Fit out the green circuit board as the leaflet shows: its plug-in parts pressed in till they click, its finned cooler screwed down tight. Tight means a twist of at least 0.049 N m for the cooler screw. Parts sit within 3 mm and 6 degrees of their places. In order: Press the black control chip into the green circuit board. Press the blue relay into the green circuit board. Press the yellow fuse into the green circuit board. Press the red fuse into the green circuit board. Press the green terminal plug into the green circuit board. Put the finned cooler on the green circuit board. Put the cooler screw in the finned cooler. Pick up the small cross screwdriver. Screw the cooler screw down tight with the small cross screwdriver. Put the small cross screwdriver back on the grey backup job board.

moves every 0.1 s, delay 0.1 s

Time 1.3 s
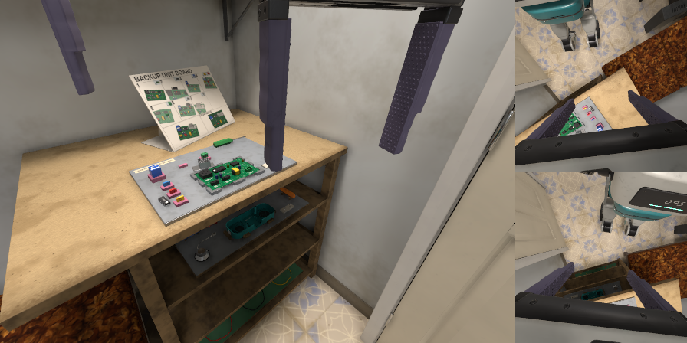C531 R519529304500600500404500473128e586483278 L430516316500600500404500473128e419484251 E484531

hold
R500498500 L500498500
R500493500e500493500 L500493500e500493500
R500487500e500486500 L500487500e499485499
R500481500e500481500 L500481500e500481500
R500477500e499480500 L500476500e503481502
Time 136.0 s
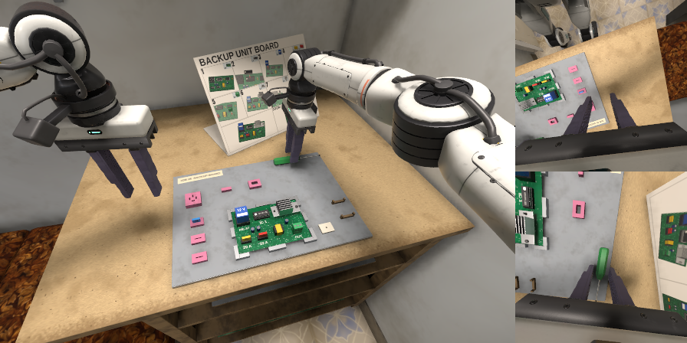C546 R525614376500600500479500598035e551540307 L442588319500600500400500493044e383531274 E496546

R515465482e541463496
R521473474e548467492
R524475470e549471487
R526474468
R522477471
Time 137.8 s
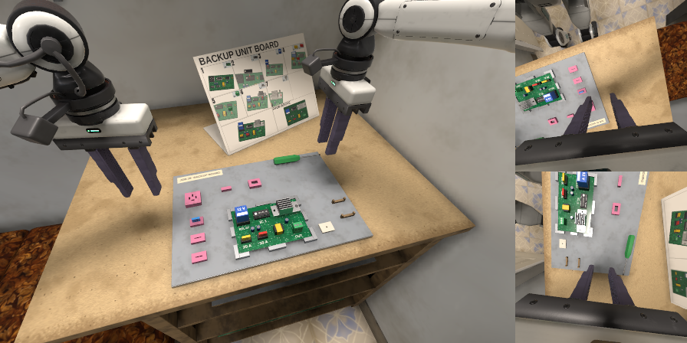C546 R541590356500600500479500598035e587515298 L442588319500600500400500493044e383530274 E496546

done
